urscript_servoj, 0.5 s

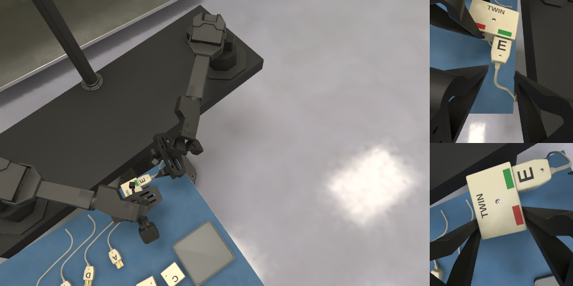R joints 38 30 73 20 95 50, 357 -144 94, -43 9 -90, 22 97 -1, 54. L joints 53 31 72 35 59 116, 327 -43 113, -17 -58 -79, -97 24 4, 39. Camera 744 -120 1127, -33 25 -91, 65 76 -2
servoj([0.6718, 0.5172, 1.2705, 0.3528, 1.6533, 0.8724]) # right
rq_move(46) # right
servoj([0.9171, 0.5331, 1.2503, 0.6107, 1.0262, 2.0252]) # left
rq_move(105) # left

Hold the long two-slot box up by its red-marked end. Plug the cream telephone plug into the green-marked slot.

servoj([0.6109, 0.6323, 1.0364, 0.3565, 1.6536, 0.8750]) # right
rq_move(84) # right
servoj([0.8191, 0.1957, 1.6538, 0.6692, 1.0179, 1.8752]) # left
rq_move(1) # left
